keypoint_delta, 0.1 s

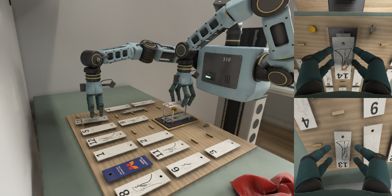R -215 298 715, 0 100 0, 39 0 -92, 55, tips 19 -36 131, 19 36 131, -19 36 131, -19 -36 131. L 160 256 751, 0 100 0, 54 0 -84, 44, tips 19 30 131, 19 -30 131, -19 -30 131, -19 30 131. Base. Camera 357, 1 31 95, 100 -3 0

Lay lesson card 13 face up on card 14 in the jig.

R500500501499500499499500499t500500500i500500500m500500500r500500500 L500500500493500512508500488t500495499i500508498m500509498r500491498 B500500500
